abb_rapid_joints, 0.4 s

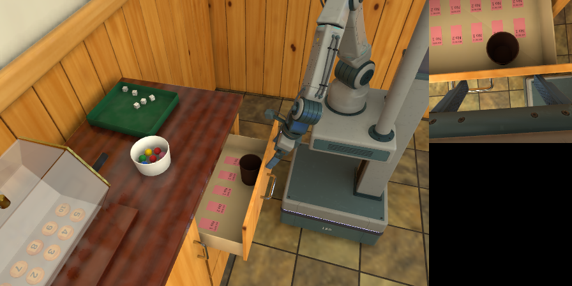R joints -50 21 25 119 -46 45 -72, 280 399 191, 39 0 -92, 0 -100 0, 110. Torso joints 358. Camera 174 1133 1034, 27 -63 -73, -94 -32 -8
MoveAbsJ [-49.9,20.9,25.3,119.2,-46.2,44.9,-72.3], vmax, fine, tool0;
g_MoveTo 110.0;
Set_torso [358.1];

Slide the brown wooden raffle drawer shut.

MoveAbsJ [-41.7,25.3,22.9,111.9,-46.7,42.9,-83.8], vmax, fine, tool0;
